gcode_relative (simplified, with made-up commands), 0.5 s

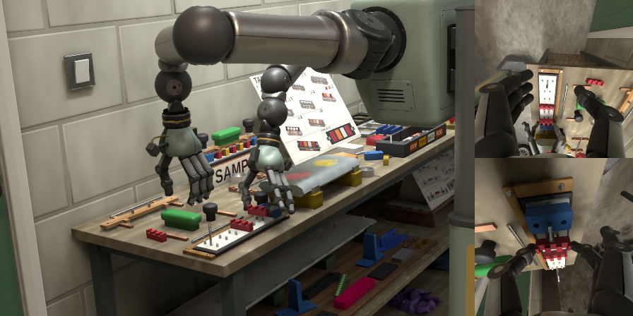R 394 148 54, -7 42 -91, -100 1 8, 52, tips 0 -36 145, 23 80 145, 0 33 146, -23 84 143. L 411 397 156, 1 -2 -100, 100 -2 1, 68, tips 0 43 145, 23 -41 146, 0 -43 147, -23 -42 147. Base. Camera -563 1442 585, 60 -76 -25, -79 -60 -6

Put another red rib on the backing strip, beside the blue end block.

T1 G91 G1 X-1.9 Y0.4 Z-5.1 A0.8 B-1.4 C0.8 S37.0
T2 G91 G1 X0.0 Y0.3 Z-0.1 A0.0 B0.0 C0.0 S68.5
